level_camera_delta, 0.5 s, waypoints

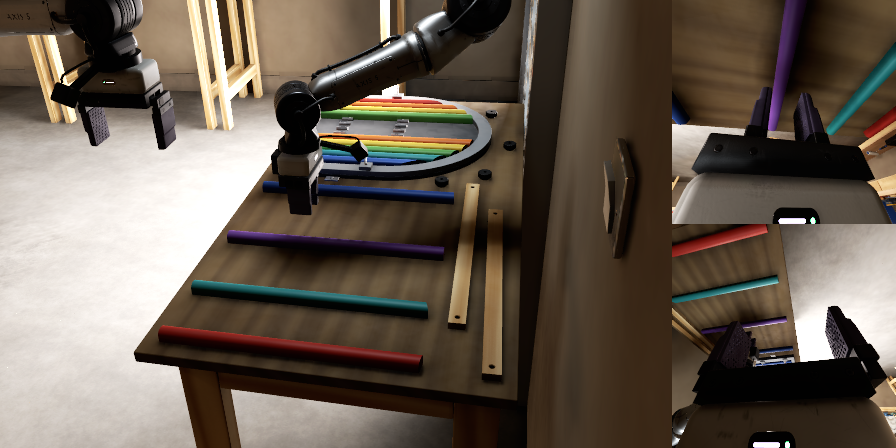R -309 371 910, 0 100 0, -97 0 24, 94. L -88 577 1068, -1 100 -4, -24 -4 -97, 30. Base. Camera 669, -3 50 86, 100 6 0

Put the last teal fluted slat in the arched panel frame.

R500500500 L455502349504501499500 B500500500
